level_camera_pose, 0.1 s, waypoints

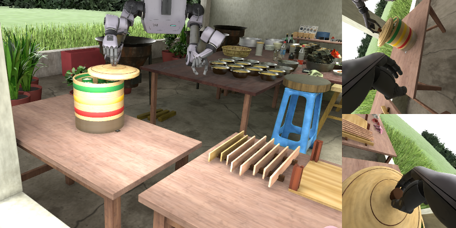R -289 331 1656, 0 100 0, 16 0 -99, 27, tips 16 25 124, 22 67 126, 5 65 125, -12 43 55, -28 40 51. L 191 390 1754, 7 94 -34, 98 1 22, 32, tips 15 -23 124, 23 -70 125, 5 -70 126, -11 -40 66, -27 -37 59. Base. Camera 711, 2 35 94, 100 -5 0
R428583664500600500516500401027t500500500i500500500m500500500r500500500l500500500 L548598689507594466598501522032t500500500i500500500m500500500r500500500l500500500 B500500500

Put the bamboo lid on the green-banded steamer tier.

R415582667501600500513500401012t504533487i498482494m500484493r500499501l500499500 L548598688507594467598500521032l500500499
